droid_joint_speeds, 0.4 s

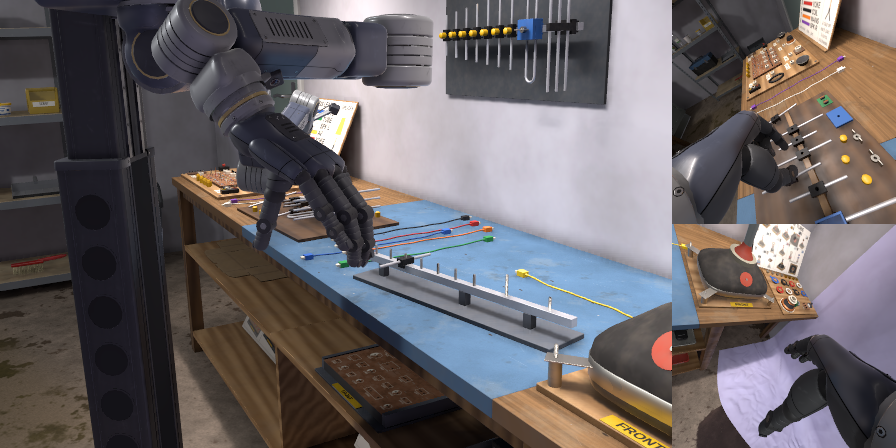R joints 5 88 87 124 -55 -104 -103, 291 -459 264, 0 0 -100, 94 -34 0, 96, tips 15 -12 123, 21 106 124, 4 106 125, -13 107 122, -28 104 102. L joints 91 33 -14 80 -14 -77 50, 121 750 131, 14 14 -98, 56 -83 -3, 13, tips 15 -27 124, 16 -67 126, 6 -43 74, -10 -40 66, -22 -39 59. Torso joints 581. Base. Camera 379 -1115 452, -9 97 -24, 100 8 -4

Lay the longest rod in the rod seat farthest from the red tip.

[0.00, 0.00, 0.00, 0.00, 0.00, 0.00, 0.00, 0.00, 0.000, 0.000, 0.000, 0.000, 0.000, 0.000, 0.000, 0.000, 0.000, 0.000, 0.000, 0.000, 0.000, 0.000, 0.000, 0.06, 0.56, 0.12, -1.06, 0.11, 0.55, -0.16, 0.86, 0.000, 0.000, 0.000, 0.000, 0.000, 0.000, 0.000, 0.000, 0.000, 0.000, 0.000, 0.000, 0.000, 0.000, 0.000, 0.000, 0.000, 0.000, 0.000]
